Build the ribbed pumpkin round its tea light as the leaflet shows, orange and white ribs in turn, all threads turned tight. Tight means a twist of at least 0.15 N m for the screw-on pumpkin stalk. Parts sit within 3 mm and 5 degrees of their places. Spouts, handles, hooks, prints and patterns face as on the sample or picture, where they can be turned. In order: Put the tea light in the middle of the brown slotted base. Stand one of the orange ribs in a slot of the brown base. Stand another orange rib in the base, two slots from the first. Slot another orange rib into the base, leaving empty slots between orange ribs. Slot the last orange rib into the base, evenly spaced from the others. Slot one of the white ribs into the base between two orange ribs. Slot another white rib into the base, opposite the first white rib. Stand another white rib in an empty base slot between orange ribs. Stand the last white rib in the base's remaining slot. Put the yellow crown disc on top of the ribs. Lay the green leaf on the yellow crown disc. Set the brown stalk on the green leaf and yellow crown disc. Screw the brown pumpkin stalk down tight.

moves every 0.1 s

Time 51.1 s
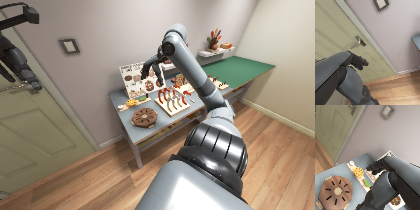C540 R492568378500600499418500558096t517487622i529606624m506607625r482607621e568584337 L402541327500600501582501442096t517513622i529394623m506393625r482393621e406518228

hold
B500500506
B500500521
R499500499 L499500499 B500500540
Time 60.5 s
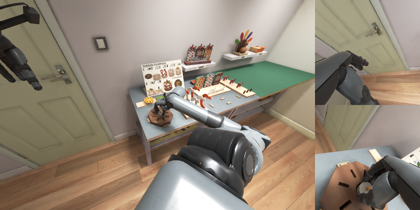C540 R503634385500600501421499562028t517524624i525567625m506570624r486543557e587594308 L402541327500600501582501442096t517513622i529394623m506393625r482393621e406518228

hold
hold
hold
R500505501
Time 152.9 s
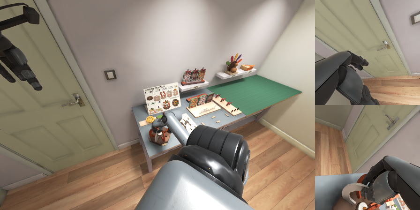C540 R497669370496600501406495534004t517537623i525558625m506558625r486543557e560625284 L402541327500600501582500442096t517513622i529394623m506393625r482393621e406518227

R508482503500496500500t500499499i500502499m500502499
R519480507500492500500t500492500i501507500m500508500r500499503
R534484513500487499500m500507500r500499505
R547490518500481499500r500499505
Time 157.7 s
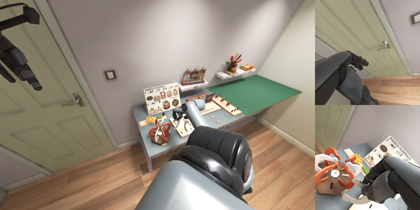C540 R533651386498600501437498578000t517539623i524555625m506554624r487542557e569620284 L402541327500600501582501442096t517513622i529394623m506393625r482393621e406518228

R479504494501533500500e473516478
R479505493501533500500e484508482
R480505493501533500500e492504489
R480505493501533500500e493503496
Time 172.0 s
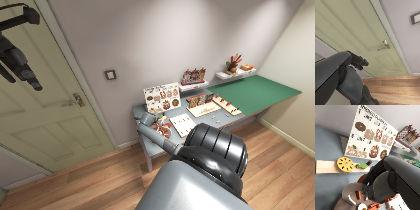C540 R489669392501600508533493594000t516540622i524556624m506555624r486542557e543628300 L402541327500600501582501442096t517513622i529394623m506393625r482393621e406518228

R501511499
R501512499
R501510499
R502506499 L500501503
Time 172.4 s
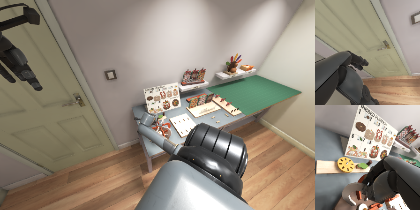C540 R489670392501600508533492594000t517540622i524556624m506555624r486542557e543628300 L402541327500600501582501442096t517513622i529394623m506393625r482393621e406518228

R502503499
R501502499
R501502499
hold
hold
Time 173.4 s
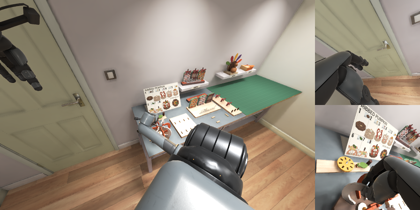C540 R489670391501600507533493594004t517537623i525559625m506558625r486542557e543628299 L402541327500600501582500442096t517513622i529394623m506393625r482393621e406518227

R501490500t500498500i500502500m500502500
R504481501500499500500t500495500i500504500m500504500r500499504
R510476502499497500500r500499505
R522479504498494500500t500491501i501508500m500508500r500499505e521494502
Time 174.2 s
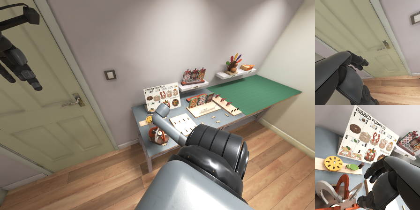C540 R509658395499600502514498599047t517516624i526579625m506579625r487540566e558623298 L402541327500600501582501442096t517513622i529394623m506393625r482393621e406518227

R521500505499494500500
R509500502499497500500
hold
hold
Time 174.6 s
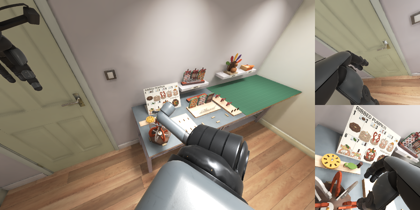C540 R513659396499600501510499600050t516513624i527580625m506580625r487540567e563621298 L402541327500600501582500442096t517513622i529394623m506393625r482393621e406518227

hold
R493501495500496500500t500504500i500497500m500497500
R485502489500490500500t500510500i499492500m500492500
R472505480500483499500t500513500i499488500m500488500e508496495
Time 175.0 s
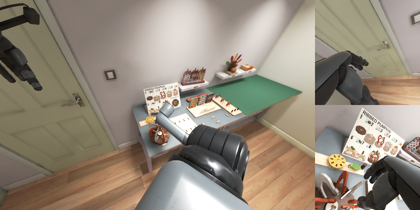C540 R508659393500600501500499600039t516519624i526575625m506575625r487540567e563621297 L402541327500600501582501442096t517513622i529394623m506393625r482393621e406518227

R461507473500477499500t500511500i499488500m500488500e509495496
R458508471500475500500t501508498i500496499m500496498r500500499e508496498
R463509474500477500500t500499500i500499500m500499500r500500501
R474508482500483501500t501500500i500499500m500499500r500500501
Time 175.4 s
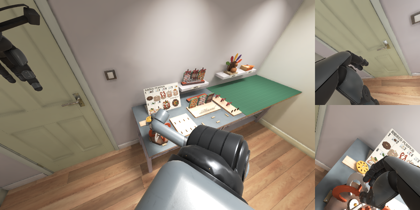C540 R492663381500600501466499594024t517527623i525568624m506568624r487540567e566619297 L402542327500600501582500442096t517513622i529394623m506393625r482393621e406518228

R485506490500490501500t501514496i499491498m500492498r500500499
R494503496t500500501i500499500m500499500r500500499
Rt500505499i500498500m500498500
Rt501512496i500494498m500494498r500500498
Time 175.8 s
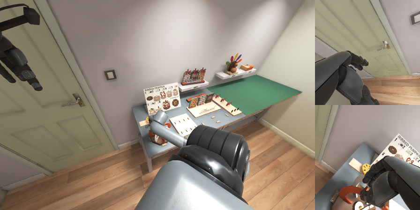C540 R489664380500600501461499592014t517533622i525563624m506564624r487540566e567619296 L402542327500600501582501442096t517513622i529394623m506393625r482393621e406518227

Rt500497501i500501501m500501501r500500501
hold
R500504499
R500508499t499500501i500498500m500498501
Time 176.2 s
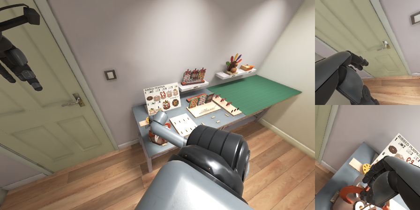C540 R489665379500600501461499592018t517530624i525565625m506565625r487540567e566619296 L402542327500600501582501442096t517513622i529394623m506393625r482393621e406518227

R500511499t500505500i499494500m500495500
R500511500m500495500
R500509500t500505500i499494500m500494500
R500506500t500504500i499494500m500495500
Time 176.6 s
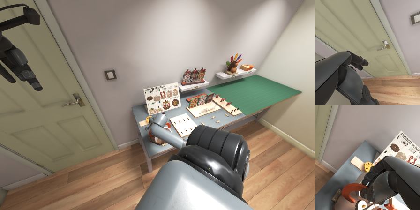C540 R489670379499600501461499592005t517536624i524558625m506558625r487540567e566620295 L402542327500600501582501442096t517513622i529394623m506393625r482393621e406518227

R500504500t500504500i499494500m500494500
R500503500t500499500i500499500m500494500
Rt501515495i499492497m500494497r500500499
Rt504530486i499486493m500489492r500500497
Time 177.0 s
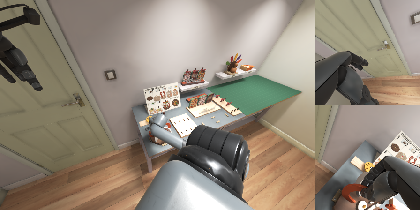C540 R489670380499600501461498592001t517536624i524554625m506554625r487540566e565620296 L402542327500600501582501442096t517513622i529394623m506393625r482393621e406518228

R500503499t506540478i498481490m500484489
R500504499r500500497
R499504499i498480490m500483490r500500497
R499504499i498479490r500500497
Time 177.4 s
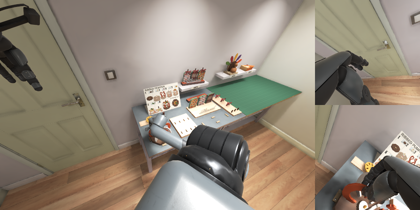C540 R489670380499600502461498592000t516539623i524555625m506555624r487540562e565620295 L402541327500600501582501442096t517513622i529394623m506393625r482393621e406518228

R499503499r500500497
R500501500
Rt507536480r500501497
hold
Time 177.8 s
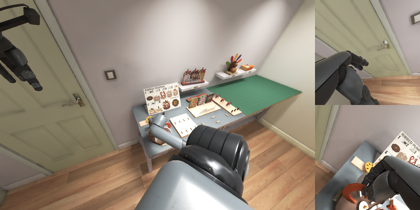C540 R489670379499600501461498592000t516539623i524555625m506555624r487541559e565621295 L402542327500600501582501442096t517513622i529394623m506393625r482393621e406518227

hold
Rt505529486i499484493m500487493
R500500499t501510497i500494498m500495498
R500499499t500499500i500501500m500501500r500500501
R500498500t500499500i500501500
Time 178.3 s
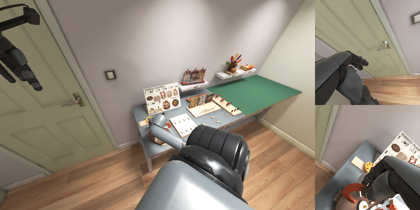C540 R489670379499600501461499592003t516537623i524556625m506556625r487541558e565620295 L402542327500600501582501442096t517513622i529394623m506393625r482393621e406518227

R500494500t500499500i500502500m500502500
R501487500t500501500i500500499m500500499
R505479503500502500500t500498499i500503499m500503499
R511475508500506500500t500492500i501509500m500508500r500499503
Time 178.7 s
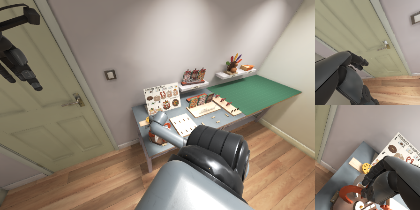C540 R490664380499600501463499593006t516535623i525558624m506558624r487541559e566620296 L402542327500600501582501442096t517513622i529394623m506393625r482393621e406518228

R522479516500514500500t500486500i501514501m500514501r500499505
R533487524500520500500t500483501i502517501m500517501r500499506
R540494529500524500500t500485500i501515500m500515500e496502503
R541497529500525500500r500500503
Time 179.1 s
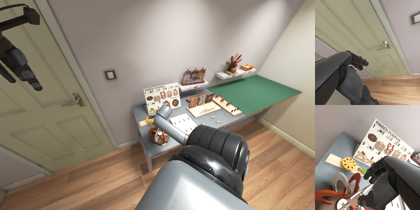C540 R504659391499600501493499600044t516517624i526578625m506577624r487540565e565620297 L402542327500600501582501442096t517513622i529394623m506393625r482393621e406518228

R534499523500520500500
R522500515500513500500
R510501507500507500500
Rt501499500
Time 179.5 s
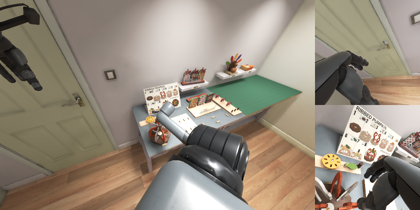C540 R512659396499600500510500600049t516514623i527580625m506580624r487540567e563621298 L402541327500600501582501442096t517513622i529394623m506393625r482393621e406518227

hold
hold
hold
Rt500497501i501504501m500496499
Rt500489501i501512501m500483489
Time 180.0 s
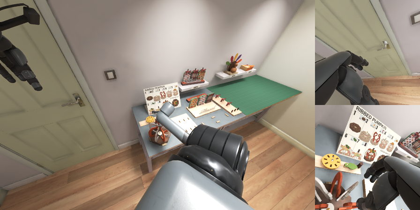C540 R512659396499600501510499600050t517513624i527581625m506579624r487540567e562621298 L402541327500600501582501442096t517513622i529394623m506393625r482393621e406518227

Rt500481500i502518500m500470472
Rt500478498i502518499m500470459
Ri501513498m500485466
Rt500492498m500494480
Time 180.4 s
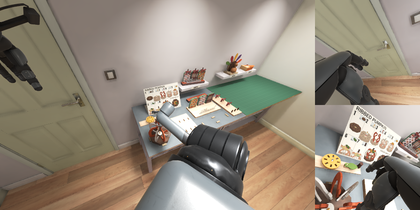C540 R512659396499600501510499600065t517492623i529601625m506546588r487540567e562621298 L402541327500600501582501442096t517513622i529394623m506393625r482393621e406518227

Rm500499492
hold
Ri500501500
hold
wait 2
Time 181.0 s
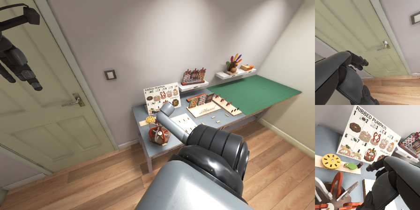C540 R512659396499600501510499600070t517487622i529604624m506544575r487540567e562621298 L402541327500600501582501442096t517513622i529394623m506393625r482393621e406518227

R496499505
R489499511
R478499521
R469499531500500499500
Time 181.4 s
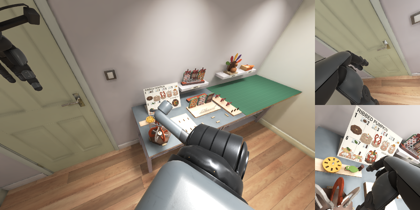C540 R507659401499600501510499600070t517487622i529604624m506544575r487540567e558622304 L402541327500600501582501442096t517513622i529394623m506393625r482393621e406518228

R462498537
R460499539
R461503537e463490537
R463507535500500500500
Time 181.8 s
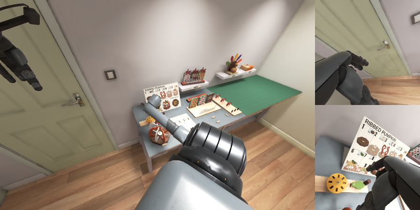C540 R491659417500600500510500600070t517487622i529604624m506544575r487540567e542619320 L402542327500600501582501442096t517513622i529394623m506393625r482393621e406518227

R471514529
R477519522
R486517513
R494512505
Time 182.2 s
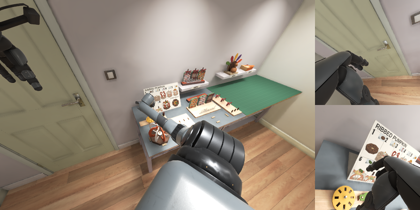C540 R481665427501600500510500600070t517487622i529604624m506544575r487540567e529615328 L402541327500600501582501442096t517513622i529394623m506393625r482393621e406518227

R499507501
hold
hold
R500500499
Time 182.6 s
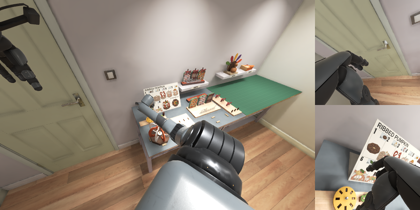C540 R480667428501600500510500600070t517487622i529604624m506544575r487540567e528615328 L402541327500600501582501442096t517513622i529394623m506393625r482393621e406518228

hold
hold
hold
hold
R500503500 L500503499
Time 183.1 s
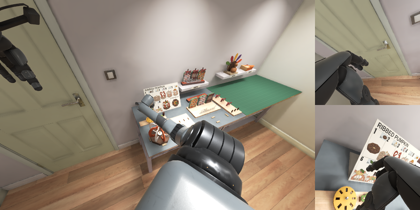C540 R480667428500600500510500600070t517487622i529604624m506544575r487540567e528615328 L402541327500600501582501442096t517513622i529394623m506393625r482393621e406518227

R500510500e501509500 L500510500e500509500
R500518500e501518500 L500519500e500518500
R500525500e500523500 L500525500e499523500
R500525500e499522500 L499525500e499523500
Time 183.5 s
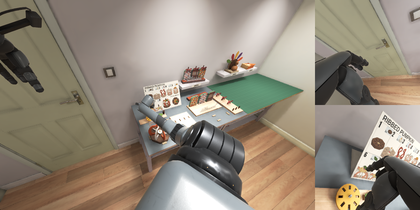C540 R480668428501600500510500600070t517487622i529604624m506544575r487540567e528615328 L402543327500600501582501442096t517513622i529394623m506393625r482393621e406519227

R500523500e500522500 L499523500e499522500
R500520500e500521500 L500520499e500521500
R500520499e500521500 L501520499e500521500
R500520499e500521500 L501519500e500520500
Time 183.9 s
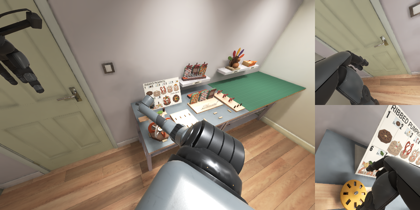C540 R480669428500600500510500600070t517487622i529604624m506544575r487540567e528614328 L402543327500600501582501442096t517513622i529394623m506393625r482393621e405518227

R500518500e501520500 L500517500e501519501
R500511500e501518501 L500512500e502516501
hold
R500500500
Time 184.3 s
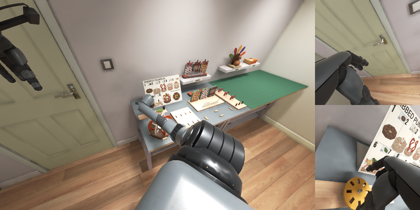C540 R480667427501600500510500600070t517487622i529604624m506544575r487540567e529615328 L402541327500600501582500442096t517513622i529394623m506393625r482393621e406518227

hold
hold
hold
hold
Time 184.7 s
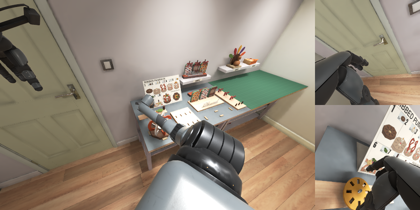C540 R480667428500600500510500600070t517487622i529604624m506544575r487540567e528615328 L402542327500600501582501442096t517513622i529394623m506393625r482393621e406518227

hold
hold
hold
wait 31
R501503500t500504501i500497501
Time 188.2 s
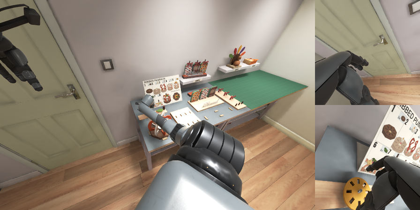C540 R480667428500600500510500600070t517487622i529604624m506544575r487540567e528615328 L402542327500600501582501442096t517513622i529394623m506393625r482393621e406518227

R502506500
R502510500
R502512500500499501500t500505501i500498500
R501512500t500505501i500498500
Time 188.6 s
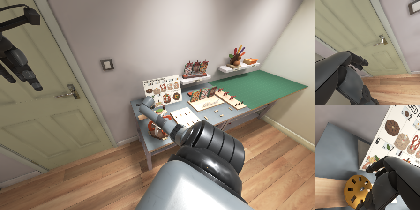C540 R481672428500600500509500600062t517493623i528599626m506544575r487540567e528615327 L402542327500600501582501442096t517513622i529394623m506393625r482393621e406518227

R500511500t500511502i500493502m500500498r500500498
R499508500t500505500i500500499m500500499r500500501
R500506499t500503499r500500501
R500504499t500496499i500502498m500500501
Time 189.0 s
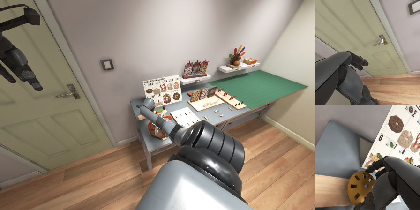C540 R481675428500600500509500600054t517499623i528596626m506544574r487540567e527615327 L402542327500600501582501442096t517513622i529394623m506393625r482393621e406518227

R501503500i500499499
Ri500496499
Ri500495500
Ri499494500
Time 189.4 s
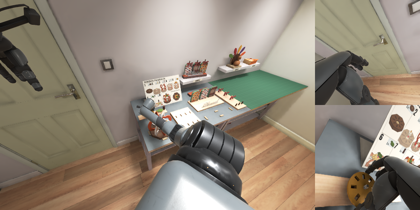C540 R481676428500600500509500600056t517495623i528592625m506544575r487540567e527616327 L402542327500600501582501442096t517513622i529394623m506393625r482393621e406518227

Ri499494500
R500500500i500499500
Rt500513502i499491501m500500499r500500498
R500499500t501524502i499481500m500500497r500500497
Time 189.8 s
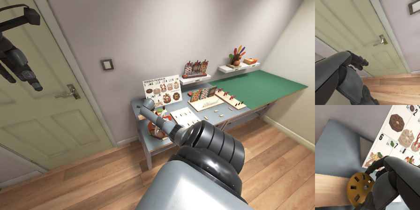C540 R481676428500600500509500600053t516497624i527589625m506544574r487540566e527615327 L402542327500600501582501442096t517513622i529394623m506393625r482393621e406518227

R500498500t501531500i498473497
R500494499t502529500m500500497r500500497
R500488499t504528500i498472497m500500497r500500497
R501476498m500500497r500500497
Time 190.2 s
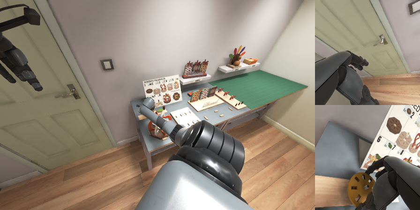C540 R481672427500600500509500600051t514499624i527589625m506544570r487540562e528616327 L402542327500600501582500442096t517513622i529394623m506393625r482393621e406518227

R502460497m500500497r500500497
R503447495
R504441493m500500497r500501497
R507443488499501500500
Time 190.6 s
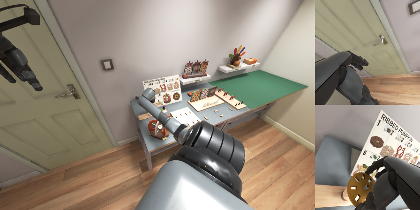C540 R482649425499600501509499600051t515499624i527589625m506544567r487541559e533615327 L402542327500600501582500442096t517513622i529394623m506393625r482393621e406518227

R511457480t505528500m500500497r500501498e518500497
R518472468
R525488455
R530498446m500501498r500501499
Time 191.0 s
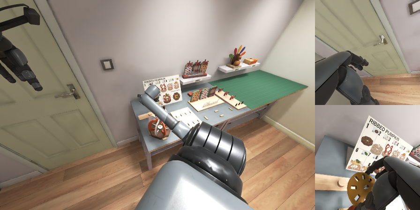C540 R491639410499600500510500600051t516498624i527589625m506544565r487542557e543618321 L402542327500600500582500442096t517513622i529394623m506393625r482393621e406518227

R531502444
R528504449 L500499499
R524507456
R517507468e521501471
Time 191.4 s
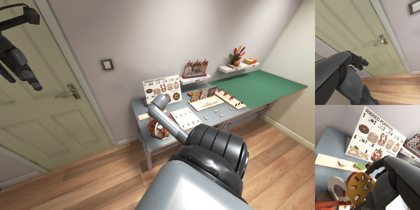C540 R502641390499600500510500600052t516498624i527589625m506545563r486543557e556623303 L402541327500600501582500442096t517513622i529394623m506393625r482393621e406518228

R510507481
R505505490
R502503496
hold
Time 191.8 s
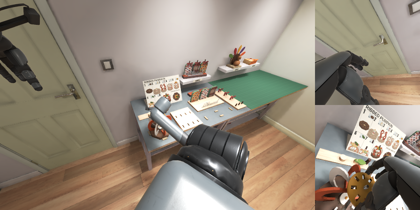C540 R504643386499600500510500600052t516498624i527589625m506545563r486543557e560622298 L402542327500600501582500442096t517513622i529394623m506393625r482393621e406518227

hold
R500500500
R500501500
R500503500501501500500
R499505500
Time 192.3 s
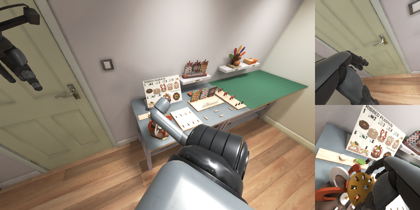C540 R504644386499600500511500599052t516498624i527589625m506545563r486543557e560623297 L402541327500600501582501442096t517513622i529394623m506393625r482393621e406518227

R499505500
R500505500
R501506500
R501506500
